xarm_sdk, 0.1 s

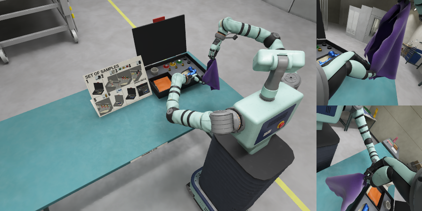R 474 -85 347, -7 -1 -100, -17 99 0, 0, tips 13 37 102, 19 46 104, 4 46 103. L 470 -36 168, -67 -60 -42, -67 75 0, 0, tips 13 -33 105, 18 -41 105, 5 -41 106. Base. Camera -321 802 1180, 57 -34 -75, -52 -85 0
right.set_servo_cartesian([474.3, -84.8, 347.3, -179.9, -4.2, -170.3])
right.set_gripper_position(0)
right.move_thumb(12.7, 37.4, 101.6)
right.move_index(18.7, 46.5, 104.4)
right.move_middle(4.0, 45.6, 103.1)
left.set_servo_cartesian([469.7, -36.3, 167.7, -180.0, -64.9, -138.2])
left.set_gripper_position(0)
left.move_thumb(13.1, -33.4, 105.3)
left.move_index(18.3, -40.9, 105.1)
left.move_middle(4.6, -41.3, 105.7)
base.move(0.0, 0.0, 0.0)

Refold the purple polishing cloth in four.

right.set_servo_cartesian([474.1, -84.7, 347.5, -179.9, -4.2, -170.4])
right.move_thumb(14.3, 47.4, 97.0)
right.move_index(17.3, 37.1, 100.5)
right.move_middle(4.1, 44.1, 102.6)
left.set_gripper_position(5)
left.move_thumb(15.0, -56.0, 95.4)
left.move_index(16.1, -27.5, 98.9)
left.move_middle(4.3, -34.3, 102.3)
base.move(-0.1, 0.0, 0.0)
